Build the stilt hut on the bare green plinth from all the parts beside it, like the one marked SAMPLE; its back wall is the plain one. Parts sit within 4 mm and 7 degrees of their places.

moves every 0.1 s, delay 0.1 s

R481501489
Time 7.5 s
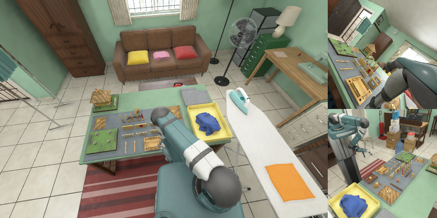C554 R494727320471588537453453575096t515488623i521606624m504606625e485629331 E502554

R478502488500499500500
R473501486500497499500
R464501482500493499500
R454502477500489500500
R445502474501486500500
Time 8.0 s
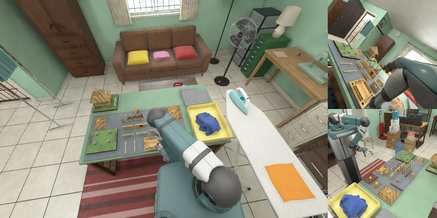C554 R488727318469589534448454571096t515488623i521606624m504606625e481627328 E502554

R439502471501484500500
R439501470500484500500
R453501475500489500500
R473502482
hold
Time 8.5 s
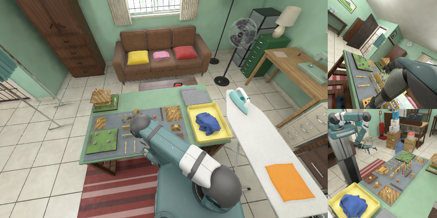C554 R467727311461588527432453556096t515488623i521606624m504606625e466620314 E502554

R490502488
hold
hold
R487502490500500499500
R483502493
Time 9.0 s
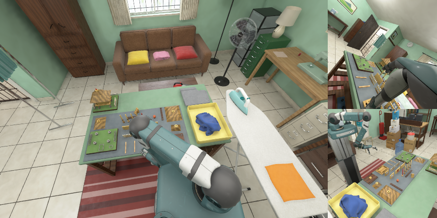C554 R467727311461588526432453556096t515488623i521606624m504606625e465620313 E502554

R474502499499500498500
R465502505499500498500
R457502508498499497500
R453502507497498496500
R453501498497496495500
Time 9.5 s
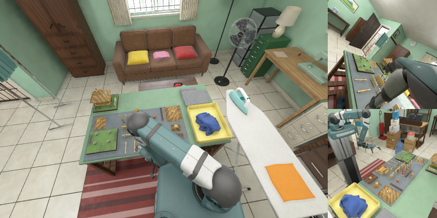C554 R455727318463590523430457556096t515488623i521606624m504606625e464612312 E502554

R456501484497494495500
R460501469497491494500
R462502457497489493500
R463502451497488493500
R464502450497487493500
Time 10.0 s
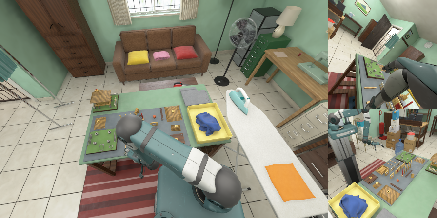C554 R438727309470595513418467547096t515488623i521606624m504606625e459602302 E502554

R467502453498488494500
R471502457498490495500
R477502465498493496500
R483502474499495497500
R489502483500497498500
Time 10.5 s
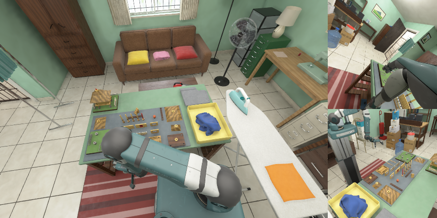C554 R426727292477597504408477532096t515488623i521606624m504606625e454597287 E502554

hold
hold
R496503494
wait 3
Re503493499
hold
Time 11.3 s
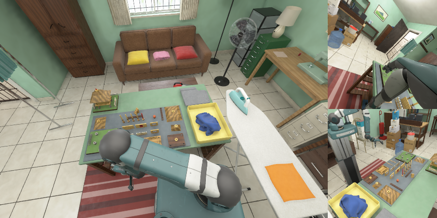C554 R425726290478597504407478530096t515488623i521606624m504606625e454595284 E502554

R496502494e504493499
Re504493498
Re505494498
Re506493498
Re506493498
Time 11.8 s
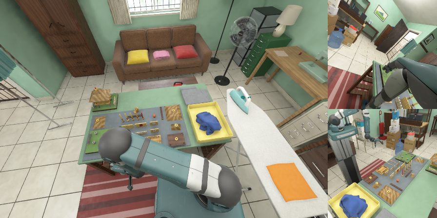C554 R425722290478597504407478530096t515488623i521606624m504606625e455591284 E502554

Re507493498
Re508492497
Re509493497
Re510492496
Re512492496
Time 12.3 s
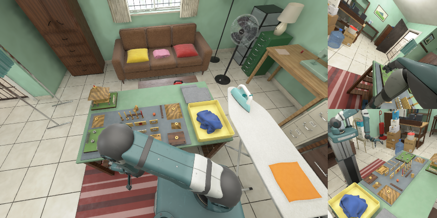C554 R425715290478597504407478530096t515488623i521606624m504606625e457584283 E502554

Re513492496
Re514491495
Re516491495
Re518491494
Re520491494
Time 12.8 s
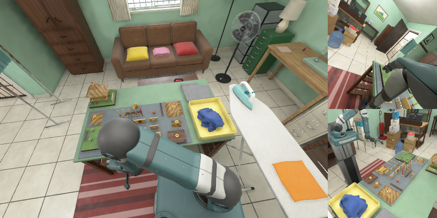C554 R425705290478597504407478530096t515488623i521606624m504606625e462574282 E502554

Re520490494
Re511491497
R496503495e518492495
Re523491493
Re524490493
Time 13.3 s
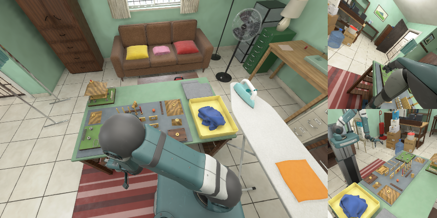C554 R425698290478597504407478530096t515488623i521606624m504606625e466568281 E502554

R497502494e525491493
Re527492492
Re529492491
Re530492491
Re531492491
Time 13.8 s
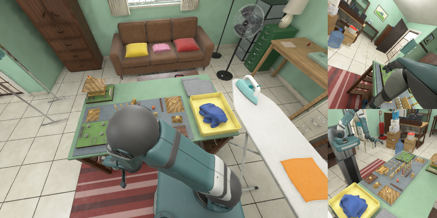C554 R426685290478597504407478530096t515488623i521606624m504606625e477557278 E502554

Re532493490
Re534494490
Re536494489
Re537495489
Re538496489
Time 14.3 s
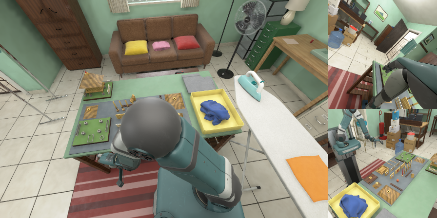C554 R426675290478597504407478530096t515488623i521606624m504606625e484549275 E502554

Re539497488
Re541498488
Re542499487
Re543500487
Re544501487
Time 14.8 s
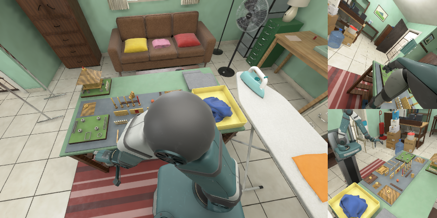C554 R426664290478597504407478530096t515488623i521606624m504606625e495542272 E502554

Re545502487
Re545504487
Re544503487
R496501494e541502488
Re539501488
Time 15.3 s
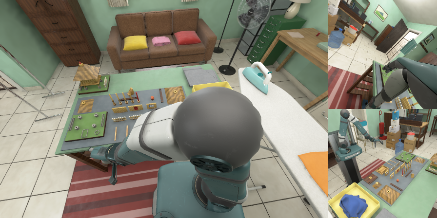C554 R427653290478597504407478530096t515488623i521606624m504606625e505537269 E502554

Re538501489
Re538501489
Re536501489
Re535500490
R496502495
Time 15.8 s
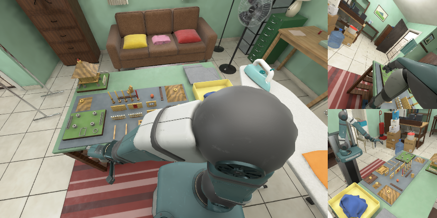C554 R427647290478597504407478530096t515488623i521606624m504606625e511536268 E502554

Re532498491
hold
hold
hold
R496501494
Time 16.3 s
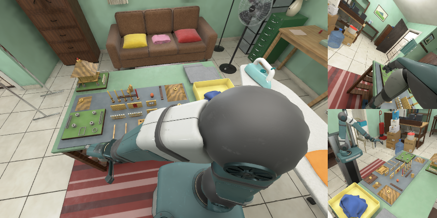C554 R427646290478597504407478530096t515488623i521606624m504606625e513536267 E502554

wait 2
R492501495
R485501497
R475501499
R466501501500500500500
R462501502
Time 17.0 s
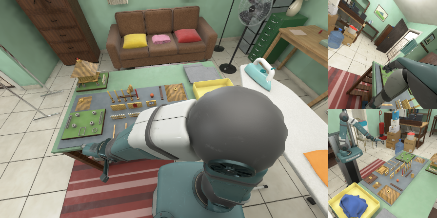C554 R421646291478598504407478530096t515488623i521606624m504606625e510537268 E502554

R463501502
R471501501
R480501499501500500500
R488500497
hold
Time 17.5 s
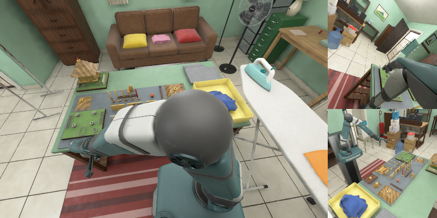C554 R408646294478598504407478529096t515488623i521606624m504606625e500541271 E502554

hold
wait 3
R495502493
R494502492500500500500
R494502492
R495501493
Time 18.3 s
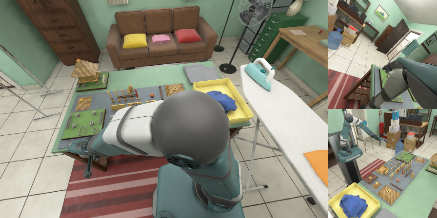C554 R407646294478597503407478529096t515488623i521606624m504606625e499541271 E502554

hold
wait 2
Ri499500500m500495500
Ri497500500m500471496
Ri495500500m501447477
Ri495500500m502448460
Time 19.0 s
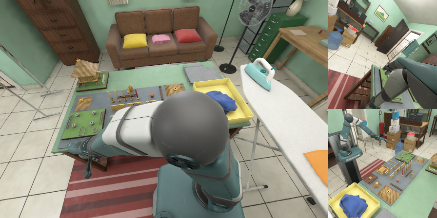C554 R407646293478597503407478529093t515488623i519606624m504587624e499541271 E502554

Rm502469456
Rm501489471
hold
hold
hold
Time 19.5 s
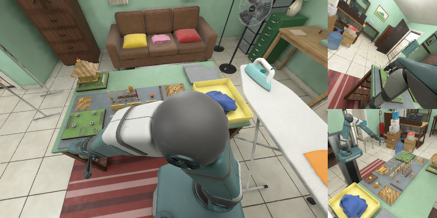C554 R407646293478597503407478529072t515488623i515605624m506543575e499541271 E502554

B500500497
B500500490
B500500481
B500500472
R496501496 B500500464
B500500456
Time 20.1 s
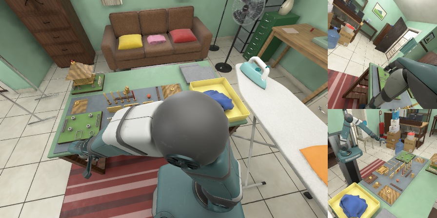C554 R407646293478597503407478529072t515488623i515605624m506543574e499541271 E502554

B500500449
B500500442
R497500496 B500500435
B500500429
B500500424
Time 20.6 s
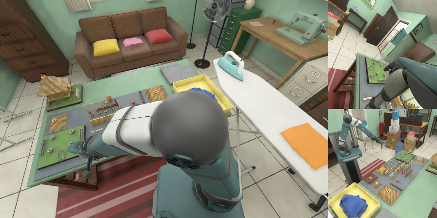C554 R407646294478597503407478529072t515488623i515605624m506543574e499541271 E502554

B500500420
R501501490 B499500413
R508495484501501501500 B499500413
B499500413
B501500412
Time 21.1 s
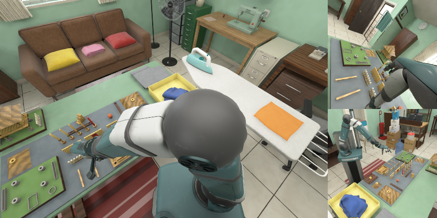C555 R415646291479598503407479529072t515488623i515605624m506543574e514538266 E502554

B501500412
B500500414
B500500415
B500500417
B500500421
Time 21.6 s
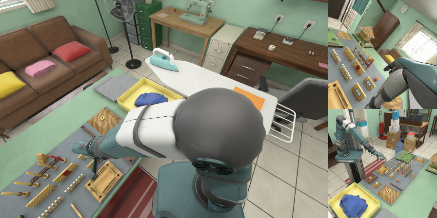C555 R417645289478598502407478529072t515488623i515605624m506543574e516537261 E502554

B500499426
B500499431
B500499437
B500499443
R496501484 B500499451
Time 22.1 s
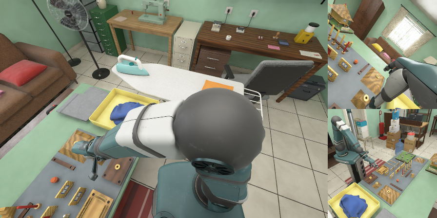C555 R416645289478597502407478529072t515488623i515605624m506543574e515537262 E502554

B500499459
B500499467
B500499475
R496501485 B500499483
R496501484
